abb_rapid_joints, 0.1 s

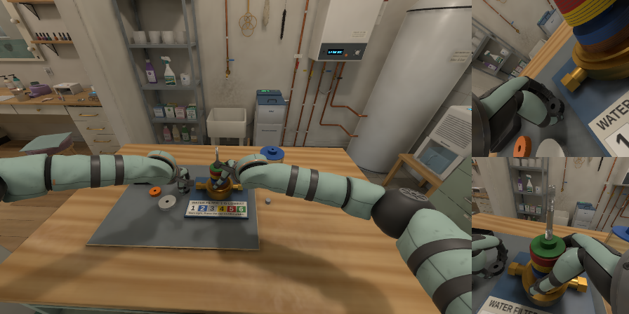R joints 80 32 -68 90 55 -63 126, 596 71 81, 11 63 -77, 99 -17 0, 76, tips 12 -5 104, 18 83 105, 3 84 105. L joints 92 60 -95 96 72 -59 89, 600 199 21, 0 0 -100, -100 1 0, 23, tips 12 -21 104, 17 -57 105, 3 -56 105. Torso joints 238. Base. Head 1 28. Camera 156 3 488, 81 2 -59, 2 -100 0
T_ROB_R: MoveAbsJ [80.2,32.1,-67.8,89.6,54.9,-63.3,126.3], vmax, fine, tool0;
T_ROB_R: g_MoveTo 75.9;
T_ROB_R: Set_thumb [12.4,-5.2,104.5];
T_ROB_R: Set_index [18.1,83.0,105.4];
T_ROB_R: Set_middle [3.1,83.5,104.8];
T_ROB_L: MoveAbsJ [91.6,59.8,-94.8,96.1,72.1,-59.2,89.5], vmax, fine, tool0;
T_ROB_L: g_MoveTo 23.0;
T_ROB_L: Set_thumb [12.5,-20.8,104.2];
T_ROB_L: Set_index [17.5,-57.0,105.3];
T_ROB_L: Set_middle [3.1,-55.8,104.8];
Set_torso [237.8];
Set_base [0.0,0.0,0.0];
Set_head [1.4,28.4];

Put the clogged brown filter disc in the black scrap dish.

T_ROB_R: MoveAbsJ [80.2,32.2,-67.8,89.4,55.1,-63.0,126.0], vmax, fine, tool0;
T_ROB_R: g_MoveTo 56.1;
T_ROB_R: Set_thumb [12.4,6.8,104.5];
T_ROB_R: Set_index [18.1,72.0,105.4];
T_ROB_R: Set_middle [3.0,71.5,104.8];
T_ROB_L: MoveAbsJ [91.6,59.8,-94.8,96.0,72.1,-59.2,89.5], vmax, fine, tool0;
T_ROB_L: g_MoveTo 9.5;
T_ROB_L: Set_thumb [11.5,-20.8,104.2];
T_ROB_L: Set_index [18.5,-57.0,105.3];
T_ROB_L: Set_middle [4.1,-55.8,104.8];
Set_base [0.0,-0.1,0.0];
